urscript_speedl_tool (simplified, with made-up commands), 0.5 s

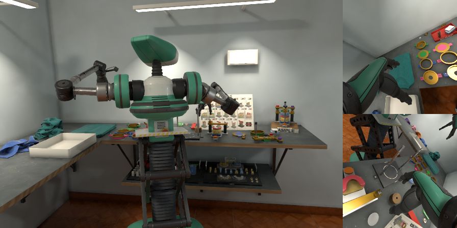R 239 372 1916, 0 100 1, -92 0 -39, 84, tips 15 -3 124, 24 96 126, 6 96 125, -10 40 66, -21 40 60. L -464 188 1811, -1 100 -1, 16 0 -99, 96, tips 15 12 123, 21 -106 124, 4 -106 125, -13 -107 122, -28 -104 102. Base. Camera 523, -1 19 98, 100 3 0

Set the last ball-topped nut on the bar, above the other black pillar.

right: speedl(in_tool([0.168, -0.092, 0.004, 0.00, 0.00, -0.02]), a=5)
right: rq_move(33)
right: set_thumb([0.000, 0.000, 0.000])
right: set_index([0.000, 0.000, 0.000])
right: set_middle([0.000, 0.000, 0.000])
right: set_ring([0.000, 0.000, 0.000])
right: set_little([0.000, 0.000, 0.000])
left: speedl(in_tool([0.000, 0.000, 0.000, 0.00, 0.00, 0.00]), a=5)
left: rq_move(0)
left: set_thumb([0.000, 0.000, 0.000])
left: set_index([0.000, 0.000, 0.000])
left: set_middle([0.000, 0.000, 0.000])
left: set_ring([0.000, 0.000, 0.000])
left: set_little([0.000, 0.000, 0.000])
set_base([0.000, 0.000, 0.000])
